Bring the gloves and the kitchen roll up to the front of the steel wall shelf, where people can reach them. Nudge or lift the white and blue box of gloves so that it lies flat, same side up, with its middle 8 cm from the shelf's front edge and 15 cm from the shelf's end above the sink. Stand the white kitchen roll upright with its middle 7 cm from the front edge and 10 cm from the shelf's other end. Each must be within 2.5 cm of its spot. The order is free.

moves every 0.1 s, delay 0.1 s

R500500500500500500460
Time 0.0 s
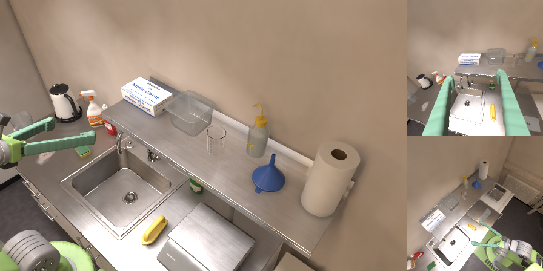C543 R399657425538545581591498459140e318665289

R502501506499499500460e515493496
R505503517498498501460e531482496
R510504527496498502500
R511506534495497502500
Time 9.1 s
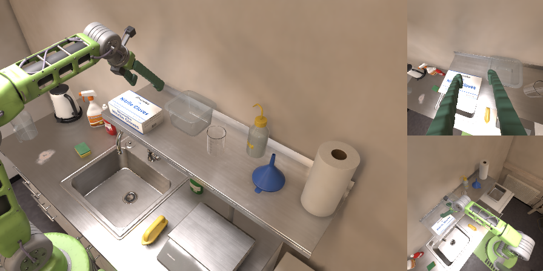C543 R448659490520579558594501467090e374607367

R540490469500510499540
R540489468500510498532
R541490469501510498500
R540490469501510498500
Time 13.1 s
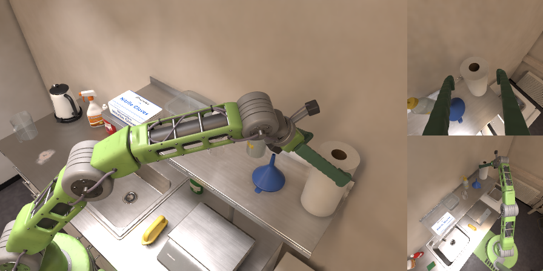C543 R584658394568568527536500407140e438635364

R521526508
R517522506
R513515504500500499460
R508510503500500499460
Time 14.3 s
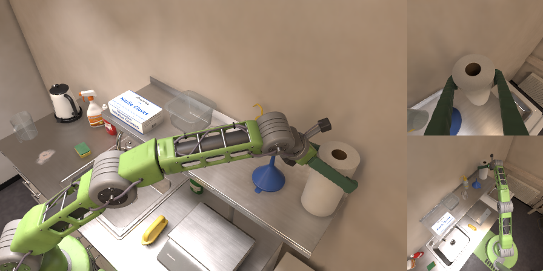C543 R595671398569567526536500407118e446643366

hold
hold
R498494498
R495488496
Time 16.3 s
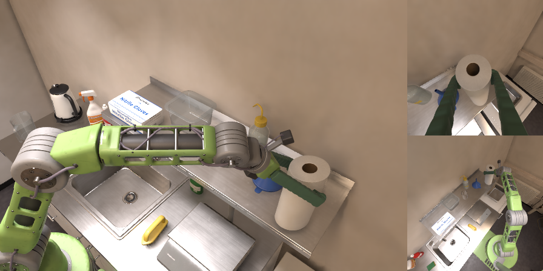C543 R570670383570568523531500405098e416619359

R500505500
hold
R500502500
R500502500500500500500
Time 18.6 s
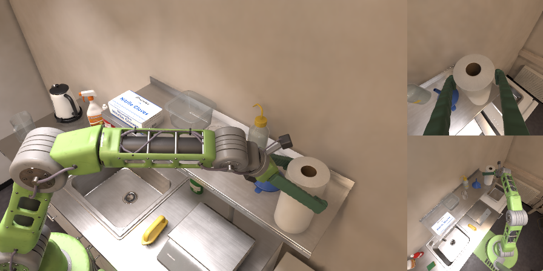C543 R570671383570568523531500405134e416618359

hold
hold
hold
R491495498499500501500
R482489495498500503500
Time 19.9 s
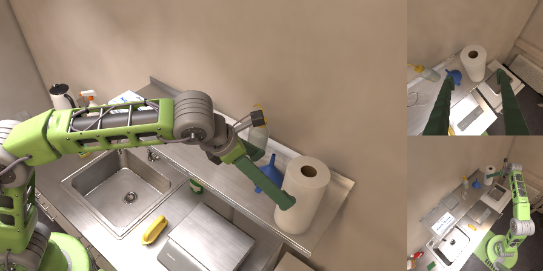C543 R540652374558579519531500405140e399611357

R488493496
hold
hold
hold
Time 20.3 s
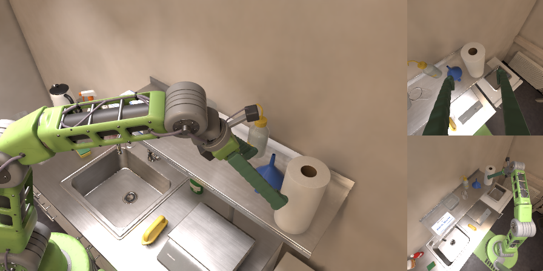C543 R538650373556581519531500405140e399611357

R499500500
hold
hold
R501500500
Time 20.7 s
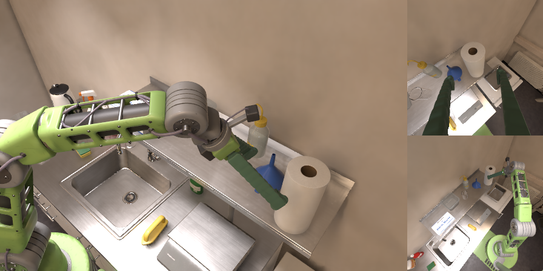C543 R537650373556581519531500405140e399611357

hold
hold
hold
hold
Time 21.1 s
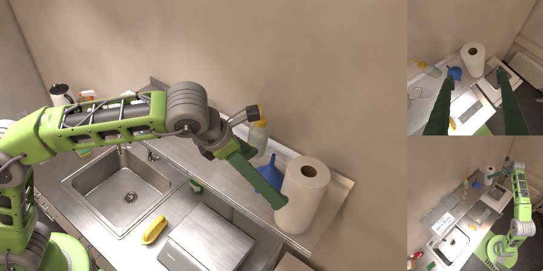C543 R537650373556581519531500405140e399611357

hold
hold
hold
hold
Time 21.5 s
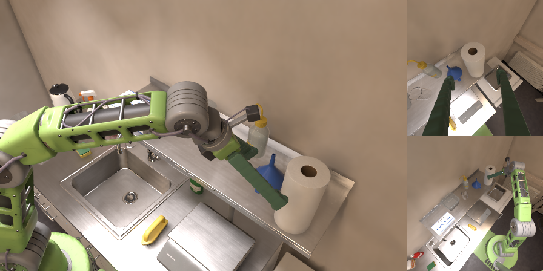C543 R537650373556581519531500405140e399611357

done
